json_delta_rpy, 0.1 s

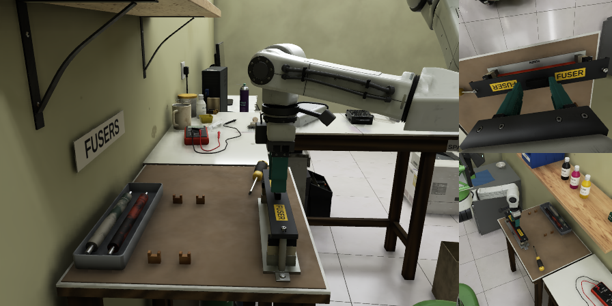R 653 160 114, 0 -1 -100, -3 100 -1, 54. Base. Camera 698 876 398, 7 -95 -31, -100 -7 0

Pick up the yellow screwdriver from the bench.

{"arm": {"position": {"x": 0.7, "y": -13.7, "z": -0.6}, "rotation": {"roll": 0.3, "pitch": 0.8, "yaw": -4.3}, "grip": 0.51}}
